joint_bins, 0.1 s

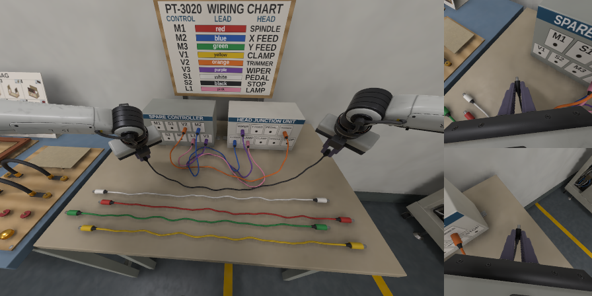R joints 113 54 -121 104 -109 73 -81, 551 -360 103, 38 -29 -88, -69 -72 -7, 14. L joints 109 48 -123 111 -114 76 -70, 523 324 68, 37 34 -86, 68 -73 0, 14. Torso joints 353. Base. Head 3 44. Camera 152 5 486, 72 4 -69, 5 -100 0

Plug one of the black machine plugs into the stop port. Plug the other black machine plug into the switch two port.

127 127 130 126 130 120 114 0 128 130 128 127 127 120 113 0 128 128 128 128 128 128
